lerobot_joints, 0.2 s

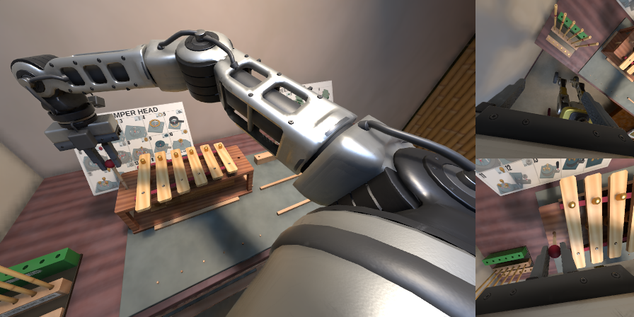R joints 106 7 -109 55 -68 86 68, 555 -49 243, 0 0 -100, -38 -92 0, 22. L joints -14 136 37 95 136 -99 30, 371 291 454, 0 0 -100, 0 -100 0, 110. Torso joints 479. Base. Head -46 40. Camera 99 -61 521, 53 -55 -64, -72 -70 0
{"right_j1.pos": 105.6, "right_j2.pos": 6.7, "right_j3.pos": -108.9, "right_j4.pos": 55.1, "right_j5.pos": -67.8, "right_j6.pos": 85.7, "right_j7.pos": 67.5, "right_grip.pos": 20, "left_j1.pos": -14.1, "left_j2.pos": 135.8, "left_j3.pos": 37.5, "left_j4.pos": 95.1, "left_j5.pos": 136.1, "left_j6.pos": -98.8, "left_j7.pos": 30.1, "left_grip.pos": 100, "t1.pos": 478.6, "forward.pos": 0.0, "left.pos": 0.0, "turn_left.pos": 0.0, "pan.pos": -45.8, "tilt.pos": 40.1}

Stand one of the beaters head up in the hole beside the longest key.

{"right_j1.pos": 104.2, "right_j2.pos": 6.9, "right_j3.pos": -109.4, "right_j4.pos": 55.9, "right_j5.pos": -68.6, "right_j6.pos": 84.1, "right_j7.pos": 68.0, "right_grip.pos": 0, "left_j1.pos": -14.1, "left_j2.pos": 135.8, "left_j3.pos": 37.5, "left_j4.pos": 95.1, "left_j5.pos": 136.1, "left_j6.pos": -98.8, "left_j7.pos": 30.1, "left_grip.pos": 100, "t1.pos": 478.6, "forward.pos": 0.2, "left.pos": 0.1, "turn_left.pos": 0.0, "pan.pos": -45.7, "tilt.pos": 40.1}
